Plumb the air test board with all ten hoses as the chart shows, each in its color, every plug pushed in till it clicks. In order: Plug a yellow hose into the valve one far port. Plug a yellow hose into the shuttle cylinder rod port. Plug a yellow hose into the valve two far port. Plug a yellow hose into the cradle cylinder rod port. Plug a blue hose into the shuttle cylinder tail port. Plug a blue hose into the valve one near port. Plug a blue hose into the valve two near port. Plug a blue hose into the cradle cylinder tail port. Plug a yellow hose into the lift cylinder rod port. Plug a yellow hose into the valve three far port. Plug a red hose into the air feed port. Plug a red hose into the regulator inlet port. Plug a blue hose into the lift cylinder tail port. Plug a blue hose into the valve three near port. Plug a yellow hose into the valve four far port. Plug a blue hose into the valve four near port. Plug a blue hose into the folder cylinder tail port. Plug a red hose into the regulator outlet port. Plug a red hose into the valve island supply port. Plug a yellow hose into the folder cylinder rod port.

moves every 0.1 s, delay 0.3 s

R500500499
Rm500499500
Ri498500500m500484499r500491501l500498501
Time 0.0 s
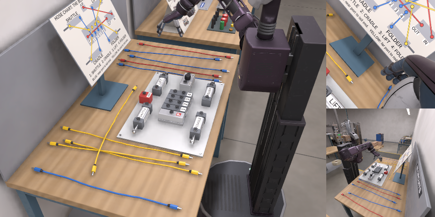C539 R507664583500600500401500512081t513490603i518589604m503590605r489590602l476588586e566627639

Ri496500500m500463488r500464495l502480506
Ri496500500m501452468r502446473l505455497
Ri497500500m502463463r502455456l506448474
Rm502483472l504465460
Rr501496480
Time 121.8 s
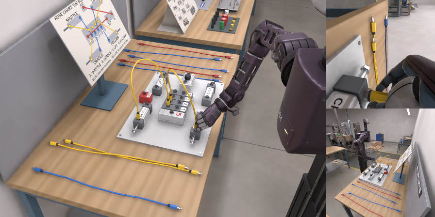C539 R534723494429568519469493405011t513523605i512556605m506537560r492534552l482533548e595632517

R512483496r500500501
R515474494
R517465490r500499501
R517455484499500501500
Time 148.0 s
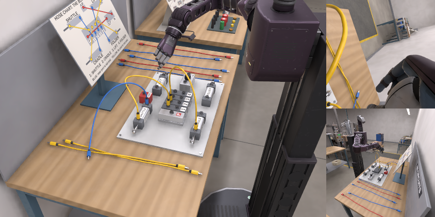C539 R497665521451587497491491401011t512522604i513556605m505536562r492534556l482533550e561627595

R500500498 B520502500
B534503499
B545504499
B553505499
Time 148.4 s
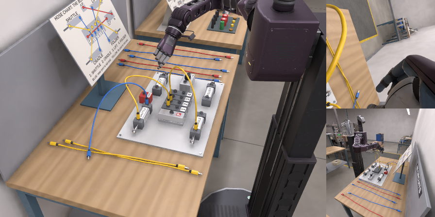C539 R495665521451587497491491401011t512522604i513556605m505536562r492534556l482533550e557627595

B556505499
B554505499
B549504499
B538503499
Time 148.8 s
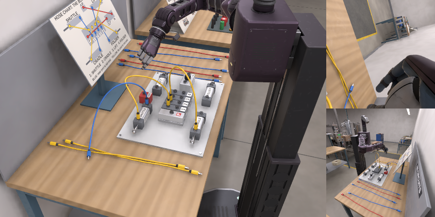C539 R474665520451587497491491401011t512522604i513556605m505536562r492534556l482533550e537627594

B525502500
B512502500
hold
hold
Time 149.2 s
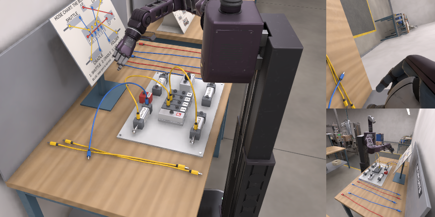C539 R454666520451587497490491401011t512522604i513556605m505536562r492534556l482533550e520627594

hold
hold
hold
hold
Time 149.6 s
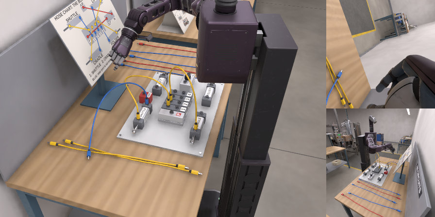C539 R455665519451587497490491401011t512522604i513556605m505536562r492534556l482533550e519627593

hold
hold
R498503495498505497500t501498500i500502500
R494508491496510494500
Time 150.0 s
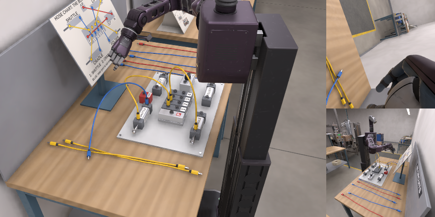C539 R454665519451587497490491401011t512522604i513556605m505536562r492534556l482533550e519627593

R489513485494516491500t500498500
R485515480493520489500
R480516473491524486500
R476515466490526485500
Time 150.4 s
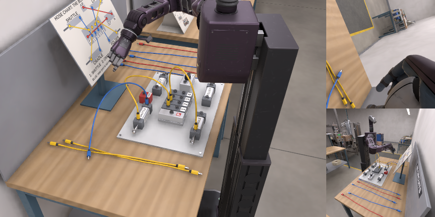C539 R453667517456590498481488403014t513521604i513558605m505536562r492534556l482533550e516631591

R473515462490528484500
R472515461490528484500
R472516461489529484500
R472519461489529484500
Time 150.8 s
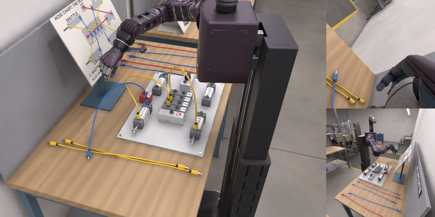C539 R444674506474596498447483417014t512520604i513558605m505536562r492534556l482533550e503642580

R473526462490529484500
R474533464490528484500
R477545469491526486500
R482556475492523488500
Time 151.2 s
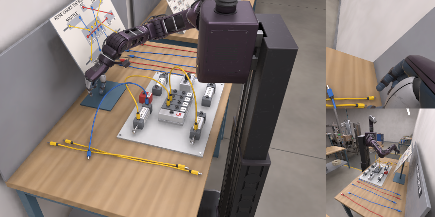C539 R433682491495599489416489447014t512520604i513558605m505536562r492534556l482533550e491653561

R488563483494517491500
R493564489496512494500e507519471
R496557493498507497500e506514478
R498549496499503499500e506511482
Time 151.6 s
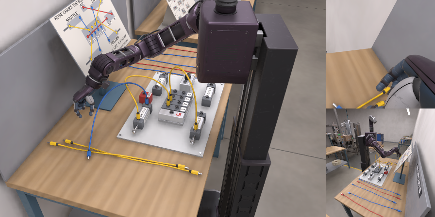C539 R425701479508597476402503479014t512520604i513558605m505536562r492534556l482533550e490663543

R500538498e505509486
R501528500e504506489
R501515500e502503494
hold
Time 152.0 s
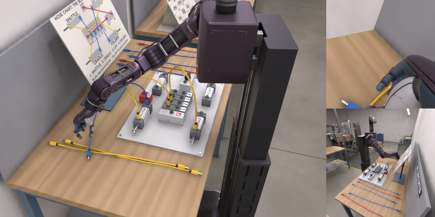C539 R423723476511595472401508487014t512520604i513558605m505536562r492534556l482533550e492668535

hold
hold
hold
R502508496501501500500
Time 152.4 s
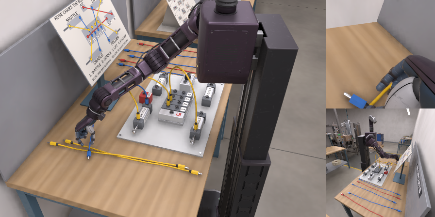C539 R423728476511595472401507487014t512520604i513558605m505536562r492534556l482533550e492669533

R503516492503501501500
R504520490504501501500
R503519490503501501500
R503518492502501500500
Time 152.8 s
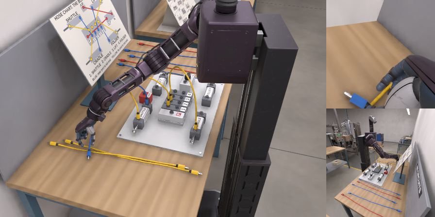C539 R423731475510596473401507488014t512520604i513558605m505536562r492534556l482533550e493670531

R502516494
R502510497
hold
Ri500502501
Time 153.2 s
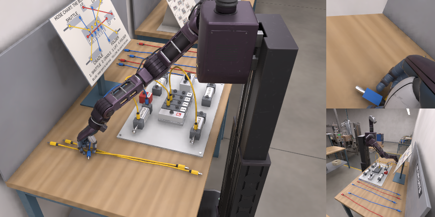C539 R424738472509597476401507489014t512520604i513557605m505536562r492534556l482533550e493670524

Ri500502501
hold
Rt500505500i500498501
hold
Ri500497500
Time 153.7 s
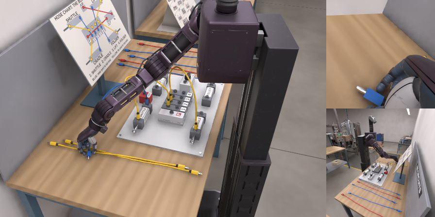C539 R424738472508597476401506489014t512520604i513557605m505536562r492534556l482533550e493670524

Rt500504500i500495500
Rt500503500
Rt500503500
Rt500504500i501494500
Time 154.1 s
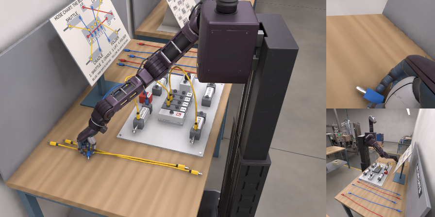C539 R424738472508597476401506489008t513525604i512555605m505536562r492534556l482533550e493670524

hold
Rt500499500i500497499
R504507499t501511496i502486495m500500499r500500499l501500499
Rt503523490i505475489m500500497r500500497l501500498
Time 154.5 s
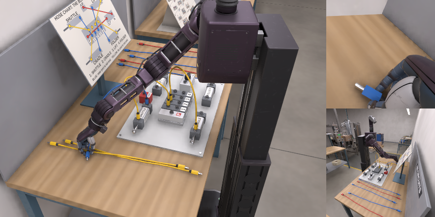C539 R423738472508597476401505489005t513528605i512554606m505536562r492534556l482533550e493670524

Rt504530485i506469484
Rt503523488i505478488m500500497l500500498
Rm500500497r500500498l500500498
Rr500500498
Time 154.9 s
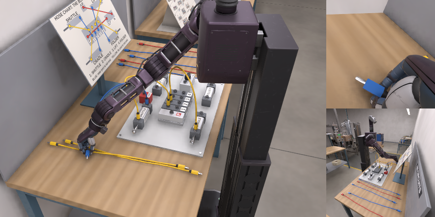C539 R424739472509597476401506489000t513537601i514543602m505536560r492534553l482533548e493671523

Ri505479488m500500497r500500498l501500498
Rt504522488r500500498
Ri505478487m500500498r500500498l500501498
Rm500500498r500500498l500500498
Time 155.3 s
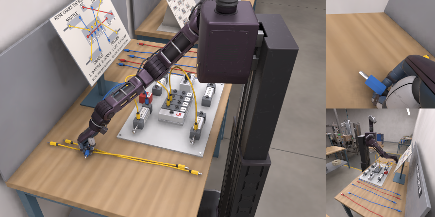C539 R424739472509597476401507489000t512537601i514543603m505537557r492533551l482533546e493671523

Rt505523488m500500498r500501498l500500498
Rl500501499
Ri505478487m500501498r500501499
hold
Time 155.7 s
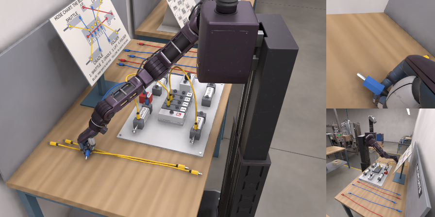C539 R424739472509597476401507489000t510538601i514542603m505537554r492534549l482534544e493670523

R500502501r500501499l500501499
R500500501i505479487
R500495501t508521488
R500482500t508515493i503487492r499501499
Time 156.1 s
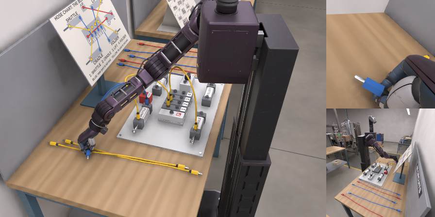C539 R424739471509597476401507489000t508540601i515540603m505538552r492535548l482535543e493671523

R501465500t506506498i501497498
R501464499t506501501i500501501
R501479500t506505498i500498499
R501494499t507508497i501494497
